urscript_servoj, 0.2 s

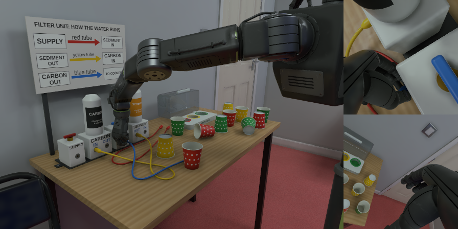R joints 24 136 2 103 133 -69 11, 381 -377 573, 0 0 -100, 100 0 0, 81, tips 13 -10 103, 18 89 104, 3 90 105, -11 90 102, -24 88 86. L joints 79 47 -112 54 102 -59 124, 586 402 46, 31 -53 -79, 35 -71 62, 7, tips 11 -31 104, 19 -51 106, 5 -51 106, -8 -36 47, -18 -35 43. Torso joints 727. Base. Camera -306 743 418, 81 -52 -27, -54 -84 1
servoj([0.4184, 2.3665, 0.0364, 1.7990, 2.3140, -1.2098, 0.1981]) # right
rq_move(0) # right
set_thumb([0.013, -0.010, 0.103]) # right
set_index([0.018, 0.089, 0.104]) # right
set_middle([0.003, 0.090, 0.105]) # right
set_ring([-0.011, 0.090, 0.102]) # right
set_little([-0.024, 0.088, 0.086]) # right
servoj([1.3719, 0.8246, -1.9504, 0.9496, 1.7729, -1.0235, 2.1592]) # left
rq_move(232) # left
set_thumb([0.011, -0.031, 0.104]) # left
set_index([0.019, -0.051, 0.106]) # left
set_middle([0.005, -0.051, 0.106]) # left
set_ring([-0.008, -0.036, 0.047]) # left
set_little([-0.018, -0.035, 0.043]) # left
set_torso([0.727])
set_base([0.000, 0.000, 0.0000])

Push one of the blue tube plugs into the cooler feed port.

servoj([1.3678, 0.8168, -1.9484, 0.9371, 1.7765, -1.0272, 2.1533]) # left
rq_move(245) # left
set_thumb([0.011, -0.030, 0.104]) # left
set_index([0.020, -0.051, 0.106]) # left
set_ring([-0.008, -0.037, 0.047]) # left
set_little([-0.018, -0.034, 0.044]) # left
set_base([0.000, 0.000, -0.0002])
